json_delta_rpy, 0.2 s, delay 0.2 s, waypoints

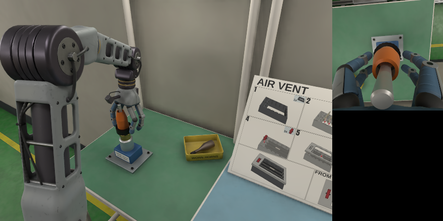R 727 181 151, -21 0 -98, 4 100 -1, 67, tips 18 -42 147, 18 42 147, -18 41 147, -18 -41 146. Camera 241 -374 684, 66 50 -55, 57 -82 -6

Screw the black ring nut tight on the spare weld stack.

{"arm": {"position": {"x": -6.2, "y": 14.6, "z": 0.0}, "rotation": {"roll": -0.1, "pitch": 0.1, "yaw": 54.0}, "grip": 0.54, "thumb": {"thumb_x": 0.0, "thumb_y": -0.6, "thumb_z": -0.2}, "index": {"index_x": 0.0, "index_y": -0.3, "index_z": 0.0}, "middle": {"middle_x": 0.0, "middle_y": -0.4, "middle_z": -0.4}, "ring": {"ring_x": 0.0, "ring_y": -0.3, "ring_z": 0.0}}}
